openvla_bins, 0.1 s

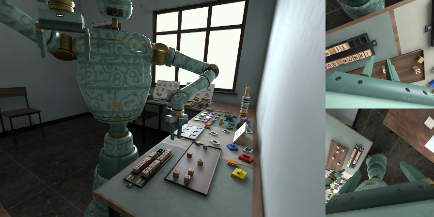R -304 -168 491, -4 97 25, -96 3 -27, 110. L 68 150 822, -4 97 25, 87 -9 48, 31. Base. Camera 437, 4 -97 -24

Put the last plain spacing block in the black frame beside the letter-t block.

128 128 128 128 128 128 255 140 126 135 129 99 120 72 128 128 128
